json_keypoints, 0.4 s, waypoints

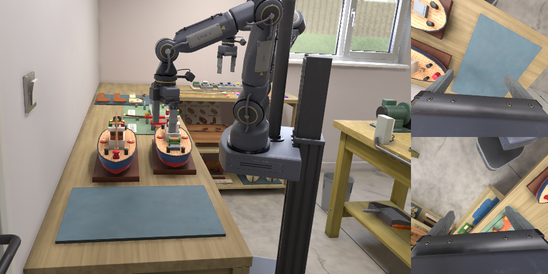R 227 -420 325, 0 1 -100, 43 90 1, 110. L 314 412 246, 1 0 -100, -64 77 -1, 110. Base. Camera 4 1571 563, 15 -95 -28, -98 -17 6
{"right": {"points": [226.5, -420.9, 444.7, 198.9, -479.0, 324.2, 254.6, -361.5, 325.1]}, "left": {"points": [313.0, 412.2, 365.6, 272.2, 461.6, 245.2, 355.8, 362.1, 246.1]}, "base": [0.0, 0.0, 0.000]}

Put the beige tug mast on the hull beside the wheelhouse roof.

{"right": {"points": [227.9, -420.7, 444.5, 200.2, -479.4, 324.5, 254.5, -361.3, 324.5]}, "left": {"points": [308.9, 415.2, 357.6, 267.6, 465.0, 237.4, 351.1, 365.3, 237.8]}, "base": [-0.1, -0.1, 0.000]}
